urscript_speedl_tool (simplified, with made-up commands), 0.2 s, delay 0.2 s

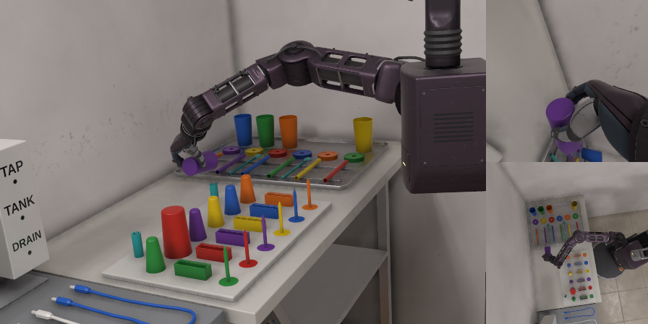R -174 472 1578, 27 85 46, -89 3 46, 43, tips 13 9 104, 20 65 105, 5 65 105, -8 33 50, -18 33 45. Base. Camera 555, -3 29 96, 100 9 0

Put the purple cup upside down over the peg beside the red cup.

speedl(in_tool([0.089, -0.071, -0.100, 0.03, 0.65, -0.23]), a=5)
rq_move(165)
set_thumb([0.000, 0.000, 0.000])
set_index([0.000, 0.000, 0.000])
set_middle([0.000, 0.000, 0.000])
set_ring([0.000, 0.000, 0.000])
set_little([0.000, 0.000, 0.000])
set_base([0.000, 0.000, 0.00])
